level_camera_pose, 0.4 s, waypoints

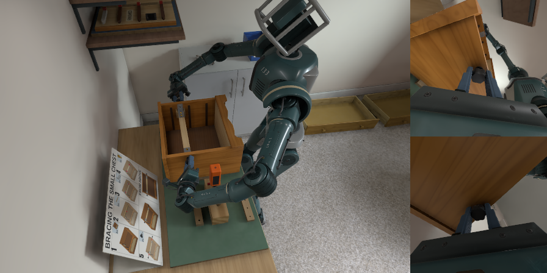R -141 871 1028, 18 0 -98, 81 -57 15, 29. L -70 871 637, 2 12 99, 47 -88 9, 29. Base. Camera 1850, 0 75 67, 100 0 0
R465718507518500402581443515029 L483718409502512599547412509029 B500500500

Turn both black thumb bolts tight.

R465718507518499402522403505027 L483718409489523597593467518027
